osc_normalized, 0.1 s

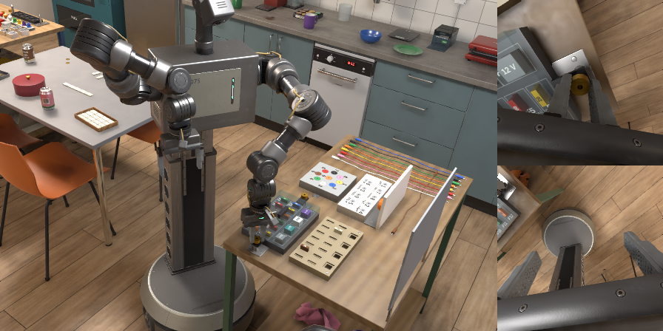R 379 -200 293, 0 0 -100, 0 -100 0, 110. L 501 22 33, 0 0 -100, -15 -99 0, 24. Base. Camera 1618 -605 1169, -74 38 -55, 42 90 6

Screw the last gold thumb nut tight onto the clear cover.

[0.000, 0.000, 0.000, 0.000, 0.000, 0.000, -1.00, 0.000, 0.000, 0.000, -0.001, 0.001, -0.327, 1.00, 0.000, 0.000, 0.000]
